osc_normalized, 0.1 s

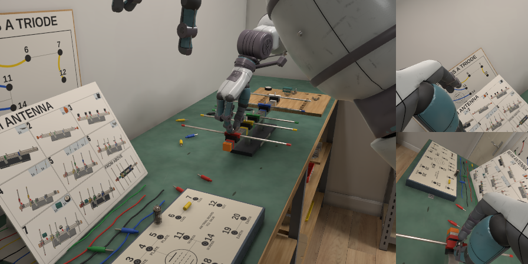R 642 132 130, -1 0 -100, 32 95 0, 3, tips 21 42 152, 24 75 154, 9 54 92. L 625 548 452, 42 -7 -91, -89 16 -42, 119, tips 21 14 152, 30 -130 154, 6 -130 154. Base. Camera 286 1056 498, 42 -83 -37, -89 -45 0

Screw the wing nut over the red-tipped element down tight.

[-0.004, -0.002, -0.003, -0.007, 0.005, -0.181, 1.00, 0.000, 0.012, -0.003, 0.002, -0.010, -0.003, 0.000, 0.000, 0.000, 0.000, 0.000, 0.000, 0.000, 0.000, 0.000, -1.00, 0.000, 0.000, 0.000, 0.000, 0.000, 0.000, 0.000, 0.000, 0.000, 0.000, 0.000, 0.000]
